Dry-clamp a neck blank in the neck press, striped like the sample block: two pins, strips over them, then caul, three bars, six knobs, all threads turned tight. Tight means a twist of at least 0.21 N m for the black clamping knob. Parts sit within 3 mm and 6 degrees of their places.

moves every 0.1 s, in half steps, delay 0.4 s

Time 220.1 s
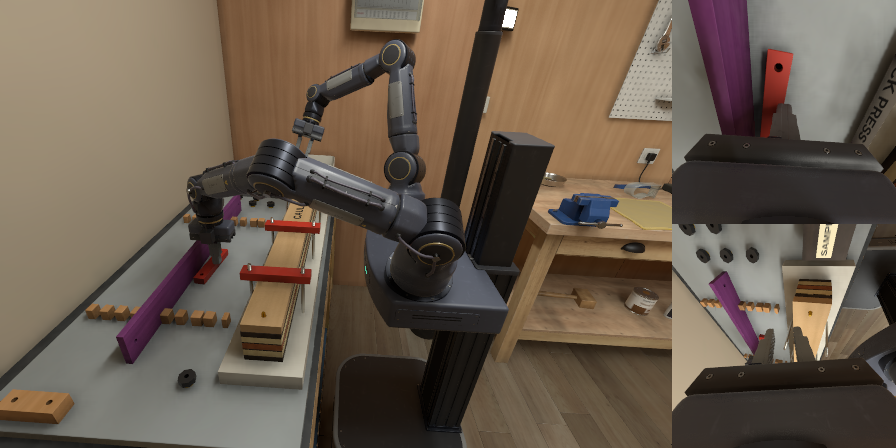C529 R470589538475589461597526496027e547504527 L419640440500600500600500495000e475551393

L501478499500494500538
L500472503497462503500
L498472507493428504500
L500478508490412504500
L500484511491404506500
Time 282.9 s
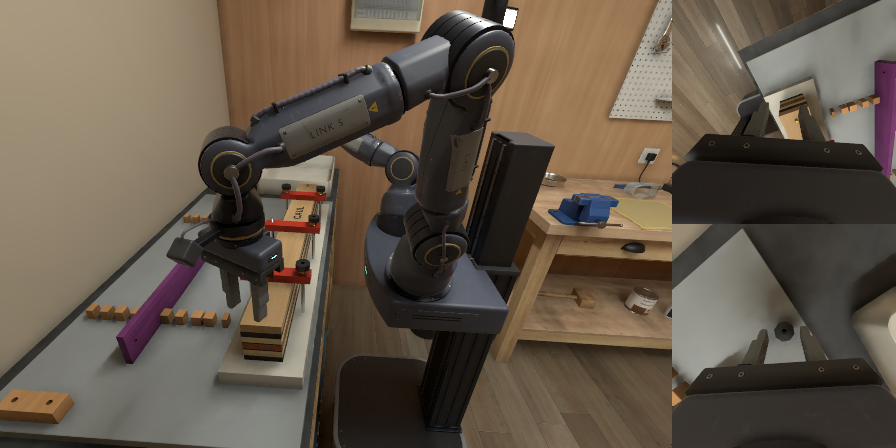C529 R401640564474595516553500585046e487557532 L470590340499600500412500548043e540502362

hold
R503498500500500500460
R503498500500500500460
R501498499500500500460
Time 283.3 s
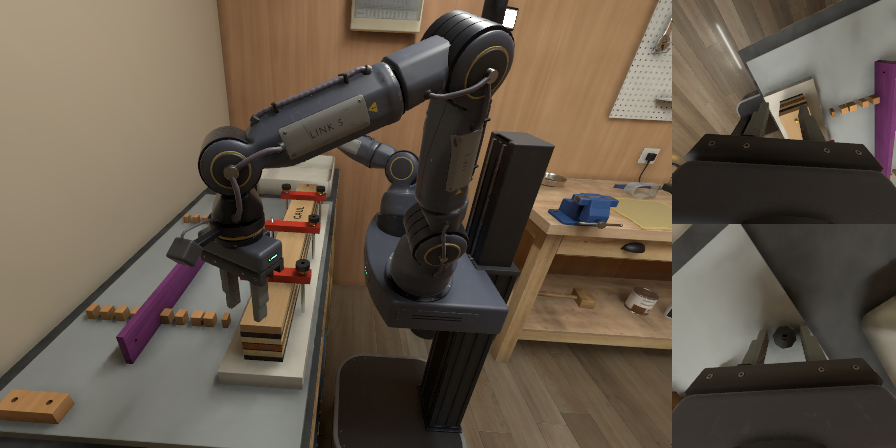C529 R401644564474595516553500585046e486560532 L470590340499600500412500548043e540502362

hold
R501498499500500500461
hold
hold
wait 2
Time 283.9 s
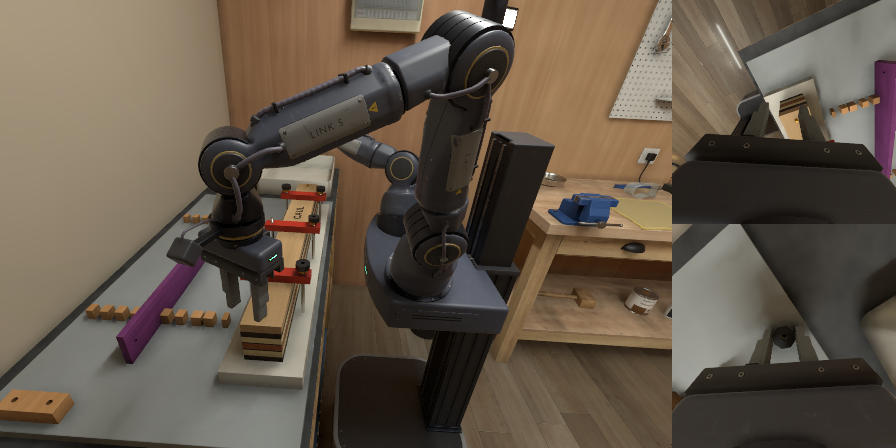C529 R401644564474595516553500585030e486560532 L470590340499600500412500548043e540502362

hold
R504470496
R509442486
R522424462500498500500
R535418436500496500500
R545422417500494500500
R547436407500494497500e541416474
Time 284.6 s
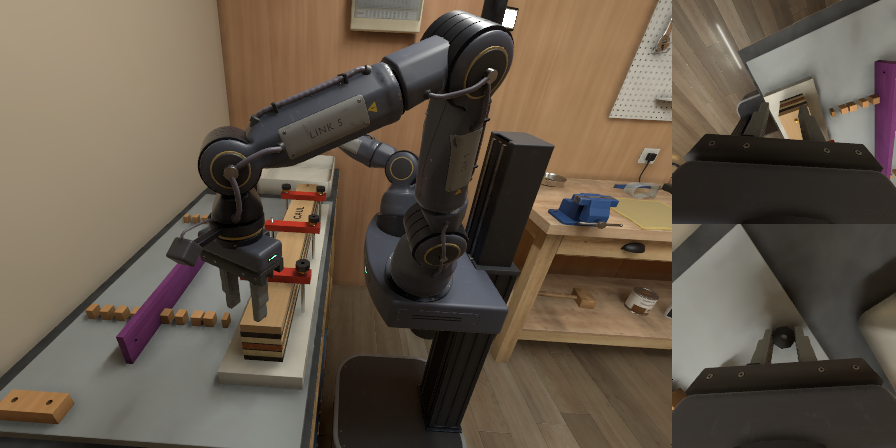C529 R401640563474595516553500585030e487558532 L470590340500600500412500548043e540502362

R550446402500494497500e542424471
R551454400499492499500e540432464
R553458399499492499500e542438463
R553460399499492499500
